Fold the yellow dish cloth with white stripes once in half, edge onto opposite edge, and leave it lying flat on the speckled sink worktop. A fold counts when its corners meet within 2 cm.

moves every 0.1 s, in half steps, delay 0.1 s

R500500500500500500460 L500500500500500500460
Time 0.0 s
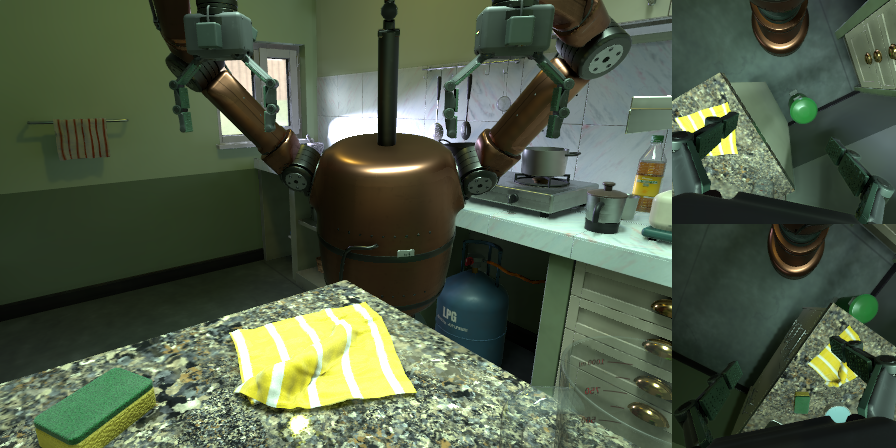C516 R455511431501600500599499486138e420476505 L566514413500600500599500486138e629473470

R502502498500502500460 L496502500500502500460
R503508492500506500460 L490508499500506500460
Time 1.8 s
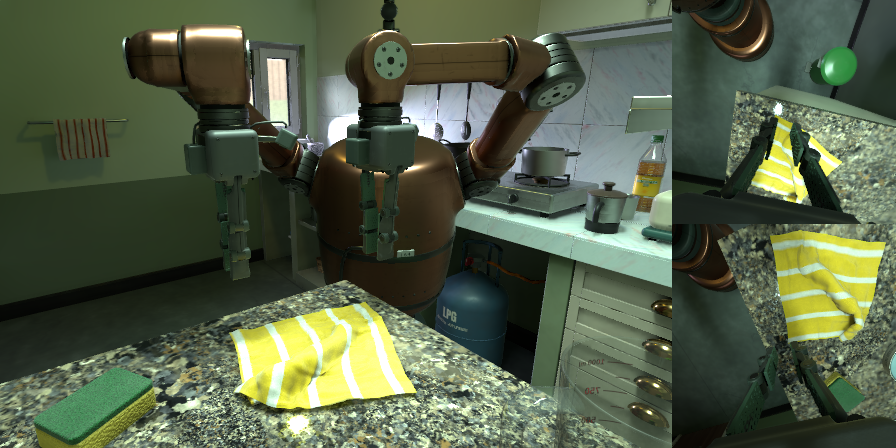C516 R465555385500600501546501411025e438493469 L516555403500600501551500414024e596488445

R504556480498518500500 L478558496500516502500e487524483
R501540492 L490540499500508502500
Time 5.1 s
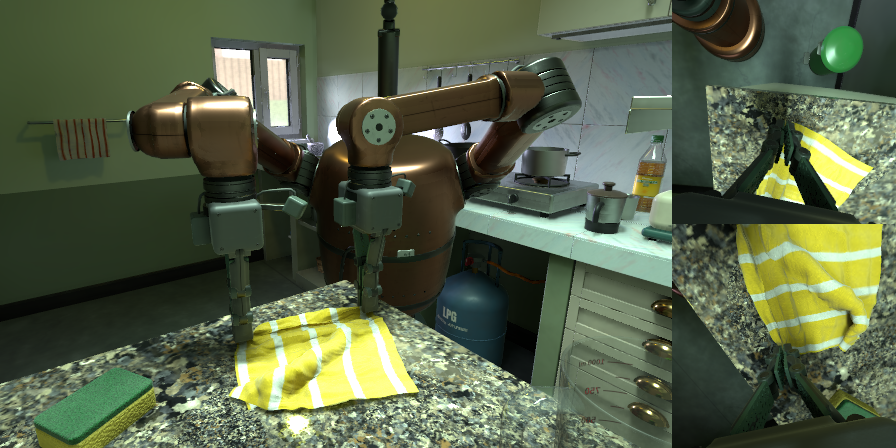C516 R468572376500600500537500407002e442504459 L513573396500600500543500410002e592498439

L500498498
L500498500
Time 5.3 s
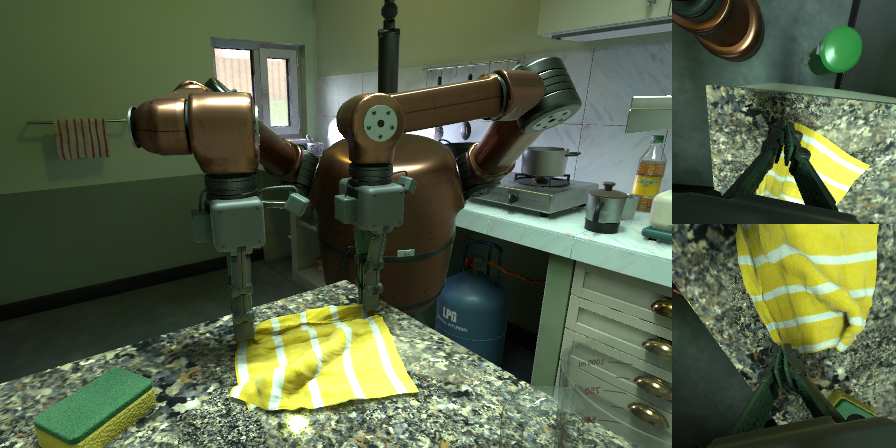C516 R468573376500600500537500407002e442504459 L513573396500600500543500410002e592498439

hold
R500498500
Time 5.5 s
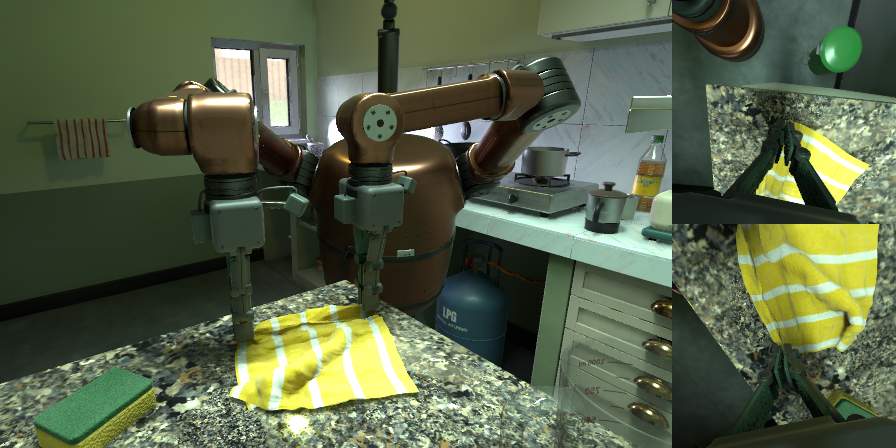C516 R468572376500600500536500407002e442504459 L513572396500600500543500410002e592498439

hold
R500494498 L502496498
R502486494496500502500 L502486494498500500500
R507468487490500501500 L507468485496500502500
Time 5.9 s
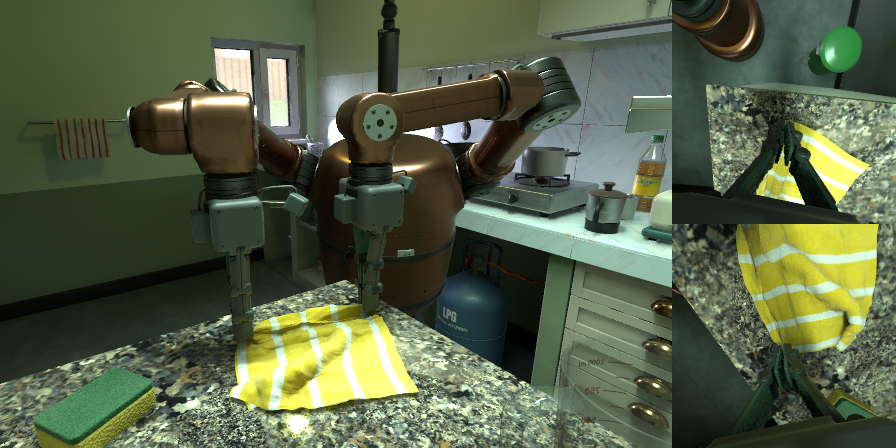C516 R468572376500600500537500407002e443504459 L513572396500600500543500410002e592498439

R512444477484500501500 L512446475492500503500e507478513
R519420467478500500500 L519424463490500505500e513472517
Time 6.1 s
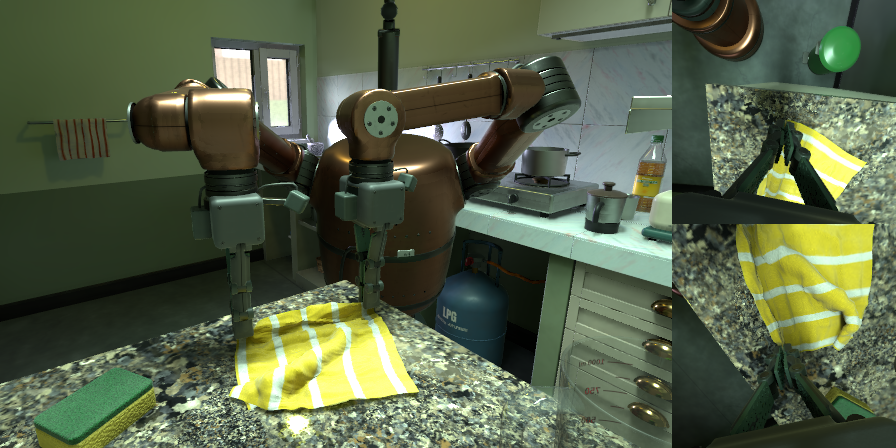C516 R469571375500600498537498407002e443503459 L513571395500600499543500410002e592497439

R523404458474500500500 L523408456490500505500
R526396450472500500500 L526398448488500505500
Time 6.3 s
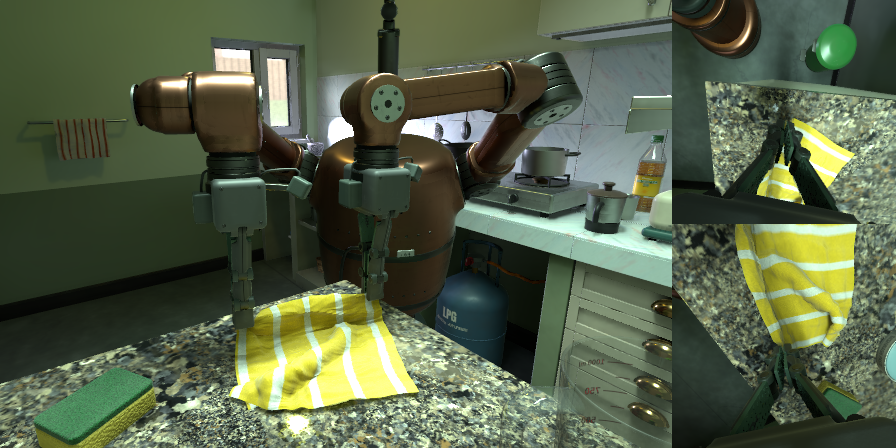C516 R470563371500600491536491407002e445499461 L515563391498600496543497410002e593494441

R526394446470500500500 L528394444488500505500
R526392446468498500500 L526392444486500505500e499476516
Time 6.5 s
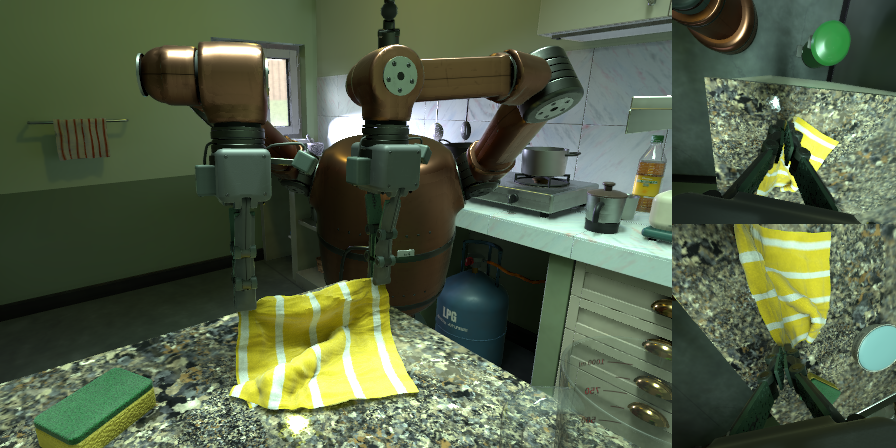C516 R472556368500599485536486408002e446498461 L517556388497600494543496410002e594493442

R526392448468500500500 L526392446488500505500e495478518
R526390452468500500500 L526392450486500505500e491476517
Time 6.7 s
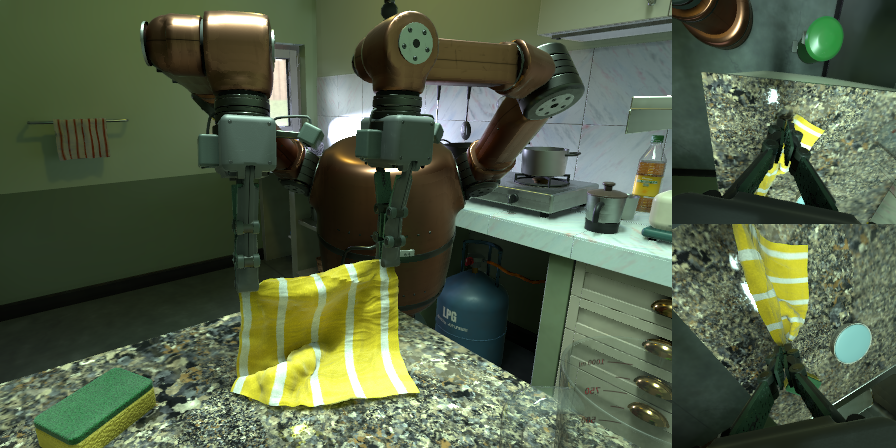C516 R474547363500597476537478410002e448496462 L519547383495599490543493410002e594491443

R524390454470500500500 L524392452488500505500e483478519
R521398462472500500500 L521398458488500505500
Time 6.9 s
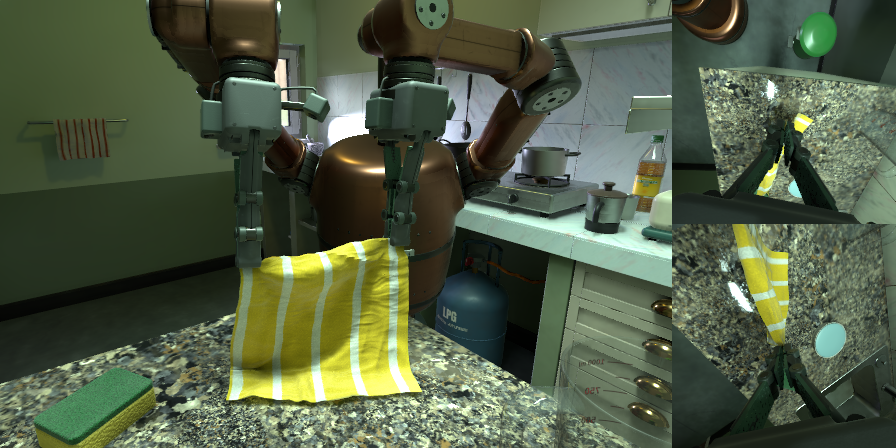C516 R476538359500594467536469412002e451494462 L522538378493599486543490410002e593489444

R514406471474500500500 L516408469490500505500
R509426483480500500500 L507426483490500503500
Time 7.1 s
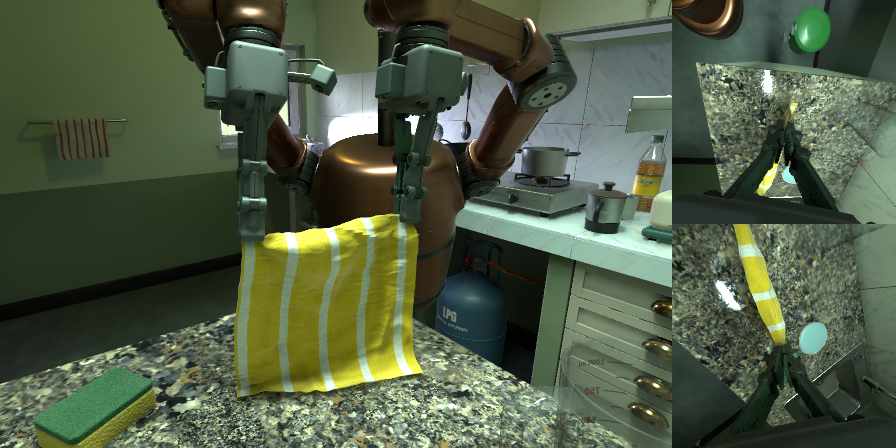C516 R479527355501591458537460416002e454491463 L524527373491598482543488411002e591487446

R505446492486500501500 L505448492
R504468496492500499500 L502470496496500502500
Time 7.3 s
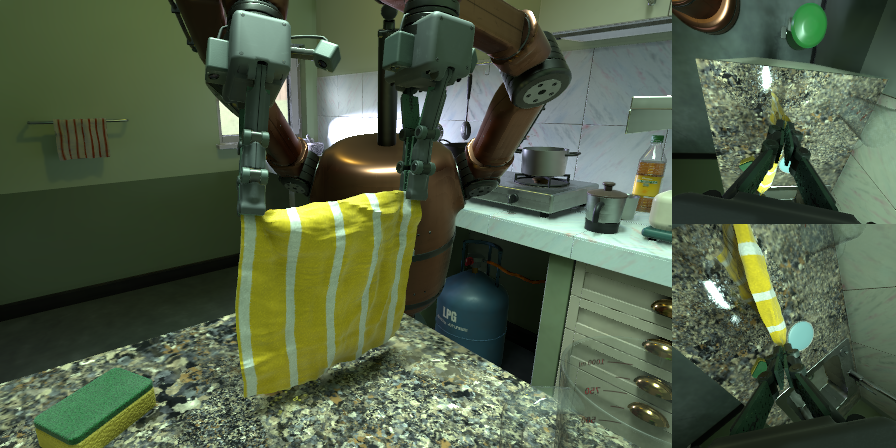C516 R479522353500588453537457418002e455490464 L525522372490598480543486411002e590486447

R500486498494500500500
L500494500
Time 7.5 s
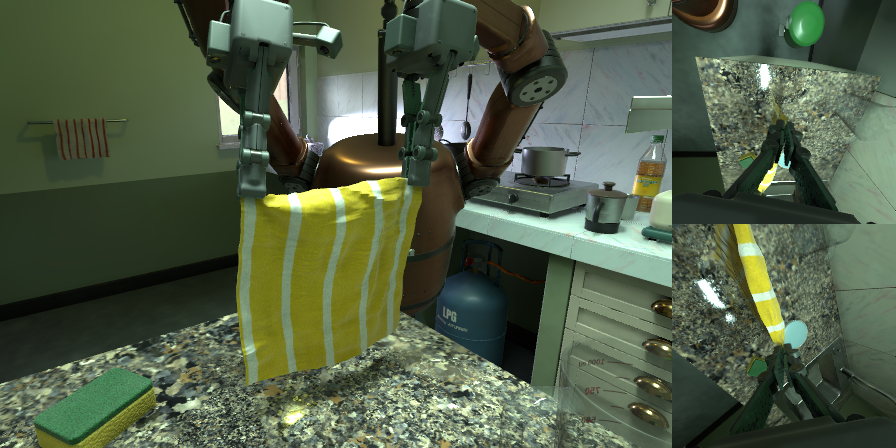C516 R479518353500587451537454419002e455489464 L525519372490597479543485411002e589486447

R500498502 L500498502498498500500
R502498502500500500500 L500498502
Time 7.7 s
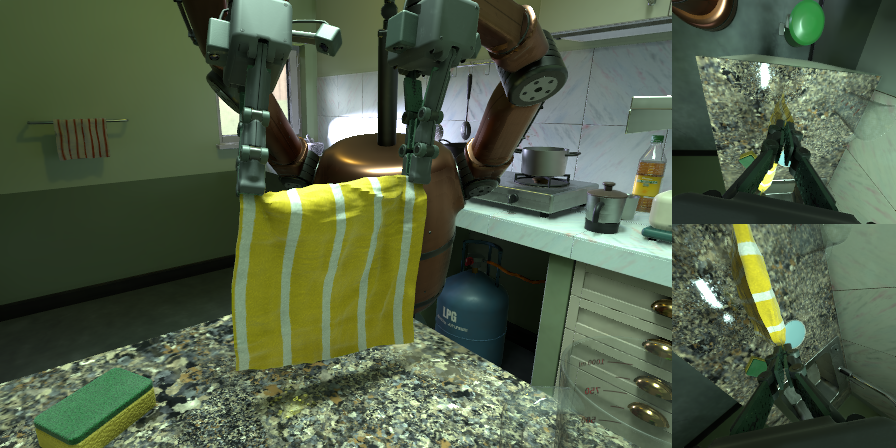C516 R479518353500586450537453420002e454488465 L525518372489597479543485411002e589486447

hold
hold
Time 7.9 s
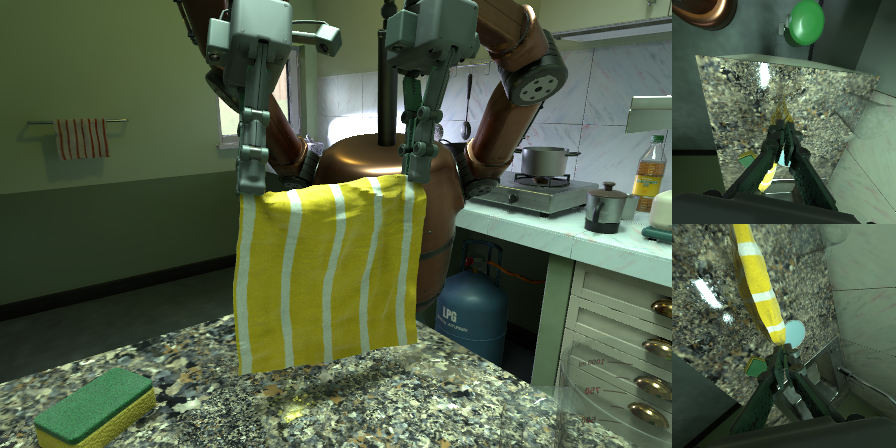C516 R479518353501586450537453420002e454488465 L525518372490597478544484411002e590485447

hold
R500500502
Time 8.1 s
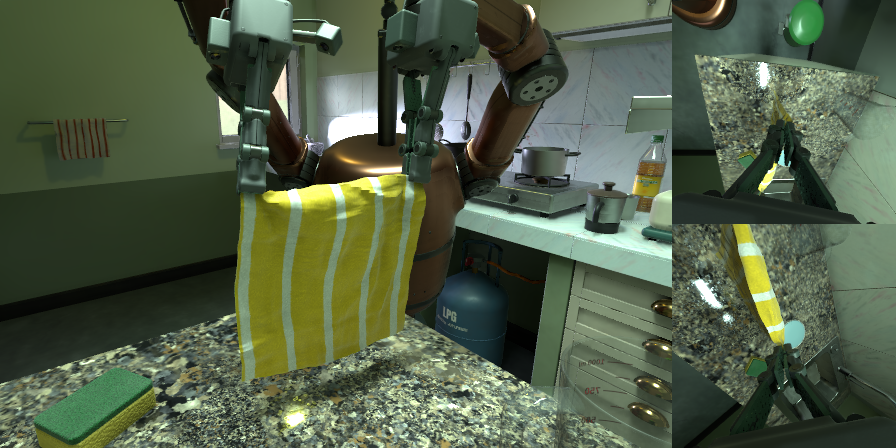C516 R480518353500586450537453420002e455488465 L525518372490597478544484412002e590485447

hold
hold
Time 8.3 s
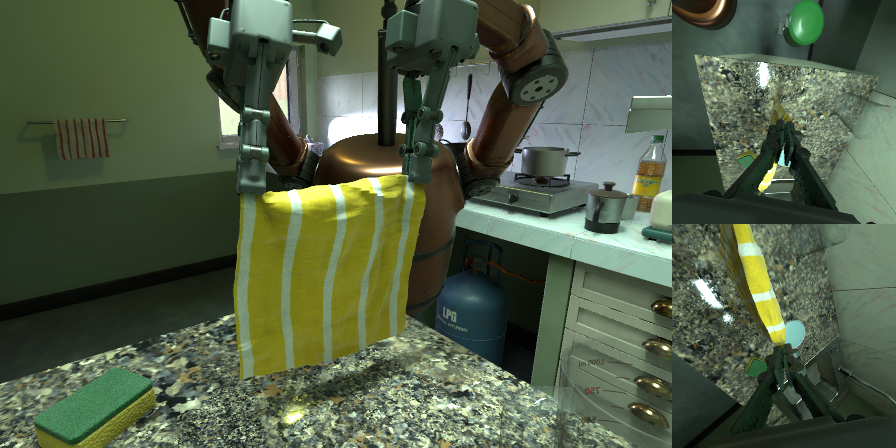C516 R480518353501587450537453420002e455489465 L525518372490597478544484412002e590485447

hold
hold
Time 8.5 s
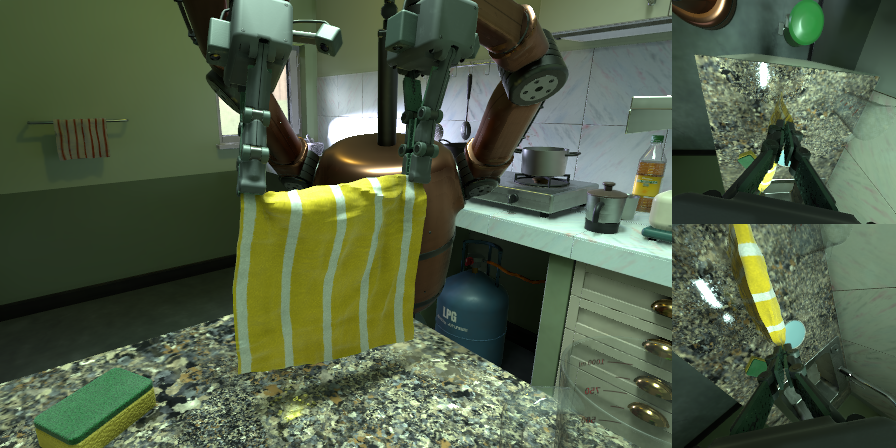C516 R480518353500587450537453420002e454488465 L525518372490597478544484412002e590485447

hold
hold
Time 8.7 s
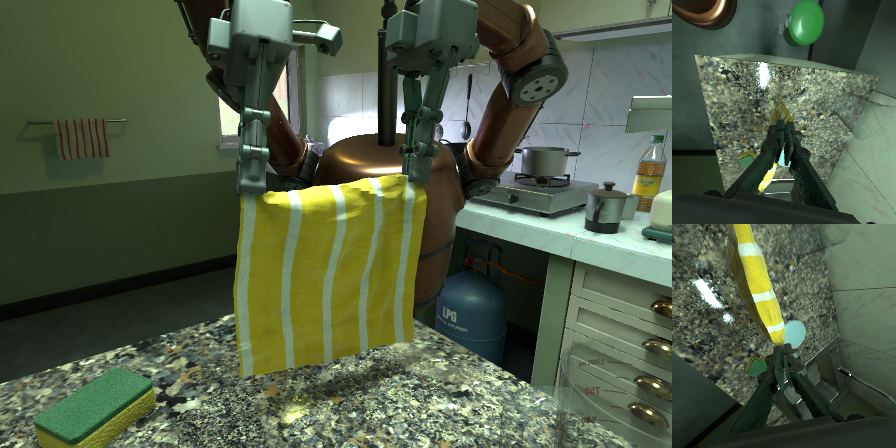C516 R480518353500587450537453420002e454488465 L525518372490597478544484412002e590485447

hold
hold
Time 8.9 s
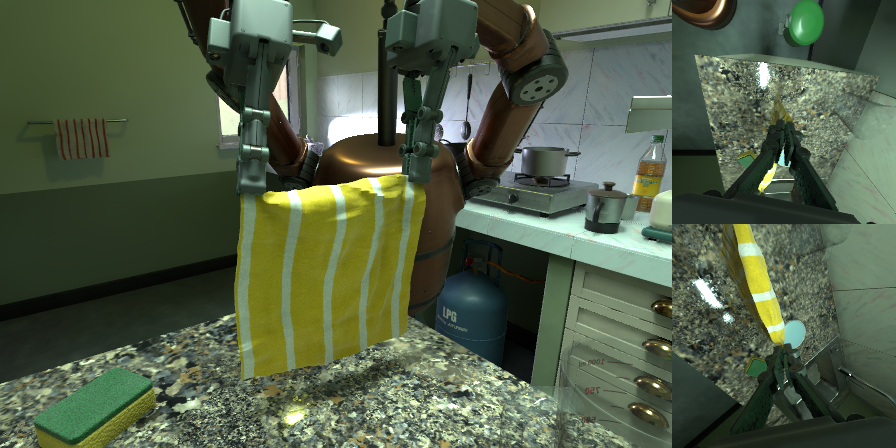C516 R480518353500587450537453420002e454488465 L525518372490597478544484412002e590485447

hold
hold
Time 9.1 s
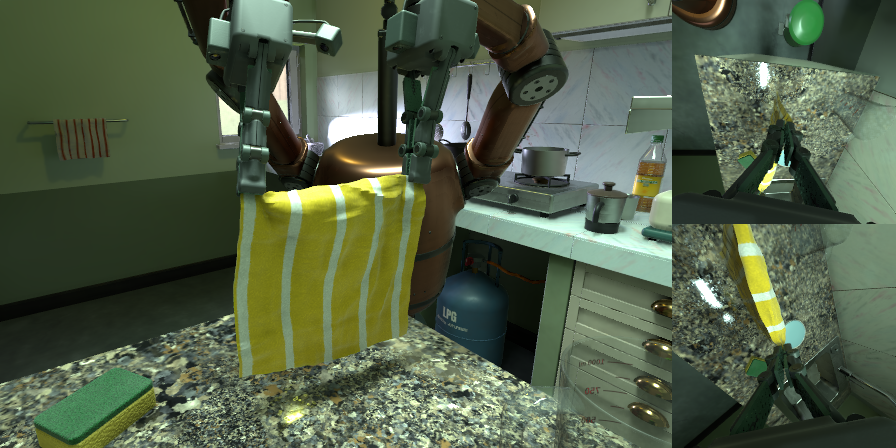C516 R479518353500587450537453420002e454488465 L525518372490597478544484412002e590485447

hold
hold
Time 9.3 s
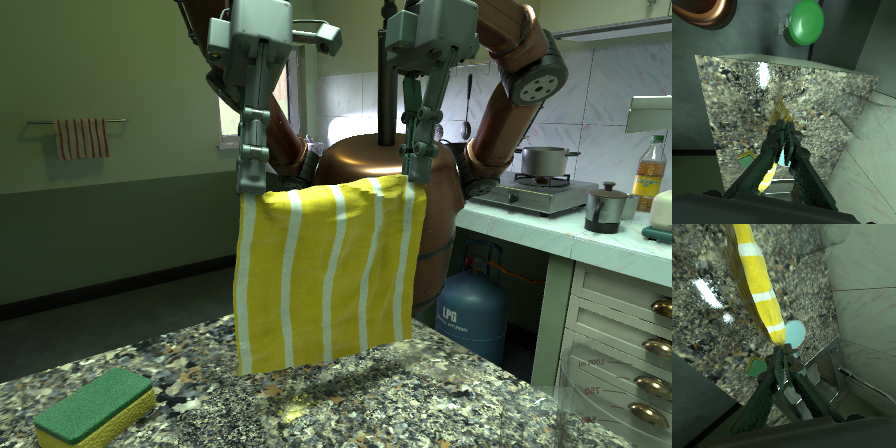C516 R479518353500587450537453420002e454488465 L525518372490597478544484412002e590485447

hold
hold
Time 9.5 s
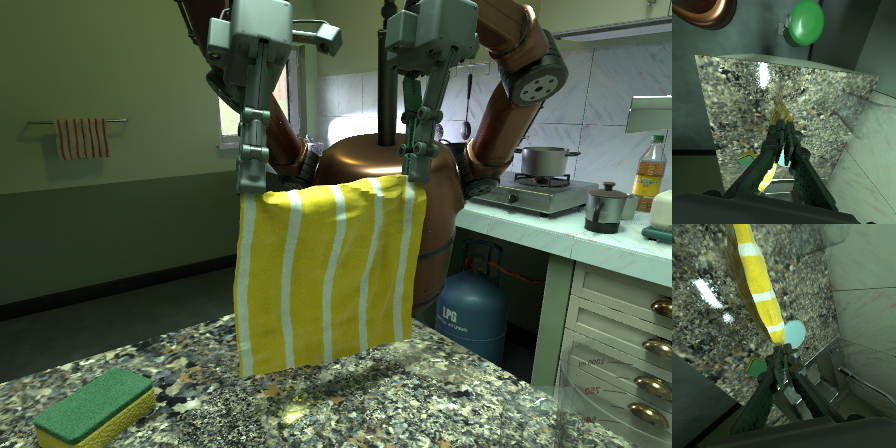C516 R479518353500587450537453420002e454488465 L525518372490597478544484412002e590485447

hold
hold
